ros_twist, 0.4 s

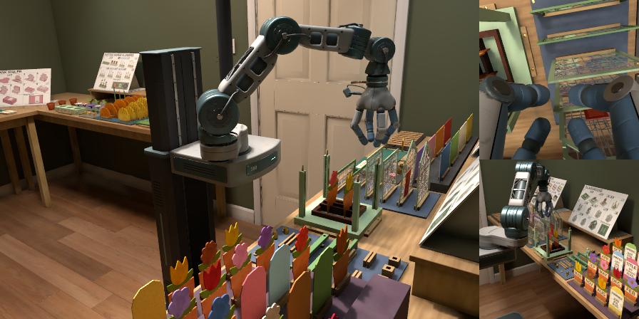R 476 189 199, 2 0 -100, 80 60 1, 34, tips 0 -27 157, 27 0 157, 0 27 157, -27 0 157. Base. Camera 868 -980 552, -58 75 -32, 80 60 -4

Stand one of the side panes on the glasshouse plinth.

twist: {linear: {x: -0.024, y: 0.127, z: -0.020}, angular: {x: -0.01, y: 0.04, z: 0.33}}
gripper: {position: 0.034}
thumb: {thumb_x: 0.000, thumb_y: 0.000, thumb_z: 0.000}
index: {index_x: 0.000, index_y: 0.000, index_z: 0.000}
middle: {middle_x: 0.000, middle_y: 0.000, middle_z: 0.000}
ring: {ring_x: 0.000, ring_y: 0.000, ring_z: 0.000}
cmd_vel: {linear: {x: 0.000, y: 0.000}, angular: {z: 0.000}}
